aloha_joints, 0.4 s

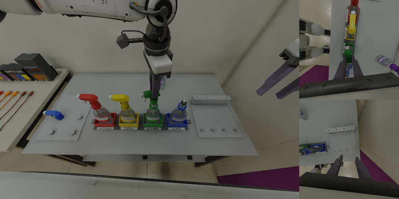R joints 120 71 -107 100 -78 100 -139, 422 -403 1038, 0 0 -100, -20 -98 0, 50. L joints 114 12 -105 91 -67 81 2, 432 4 1007, 0 0 -100, 95 31 0, 21. Torso joints 362. Base. Head 3 52. Camera 145 4 1324, 61 4 -79, 6 -100 0
[1.990, 0.203, -1.829, 1.590, -1.163, 1.409, 0.043, 0.16, 2.099, 1.242, -1.866, 1.752, -1.368, 1.744, -2.434, 0.39, 0.362, 0.000, 0.000, 0.000, 0.059, 0.907]

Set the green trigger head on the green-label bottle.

[1.958, 0.201, -1.852, 1.607, -1.196, 1.372, 0.058, 0.00, 2.099, 1.243, -1.866, 1.752, -1.368, 1.744, -2.434, 0.39, 0.362, 0.000, 0.000, 0.000, 0.057, 0.907]
